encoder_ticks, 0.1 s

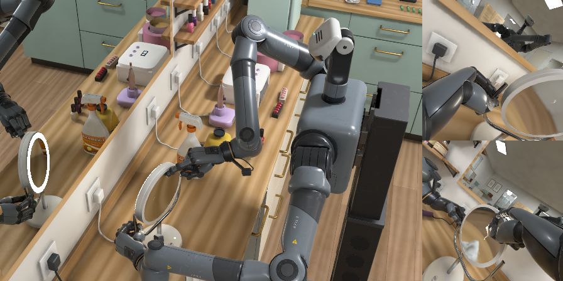R joints 120 19 -98 116 -149 76 -59, 450 193 272, 50 25 -83, 74 37 56, 0, tips 35 78 94, 30 110 121, 6 40 65, -13 37 59. L joints -9 61 4 95 136 -44 -2, 553 348 182, 15 -95 -28, -99 -15 -2, 0, tips 17 -38 123, 24 -52 123, 6 -55 124, -13 -53 120. Torso joints 688. Camera 37 1379 1423, 21 -75 -62, -95 -30 3
3415,2261,937,3369,350,2909,1381,0,35,78,94,30,110,121,6,40,65,-13,37,59,1949,2739,2097,3129,3600,1552,2021,0,17,-38,123,24,-52,123,6,-55,124,-13,-53,120,688

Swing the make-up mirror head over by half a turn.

3413,2257,936,3364,350,2909,1381,0,35,78,94,30,110,120,6,40,64,-13,38,59,1951,2740,2095,3126,3600,1550,2025,0,24,-76,102,23,-35,115,6,-41,116,-13,-47,117,688
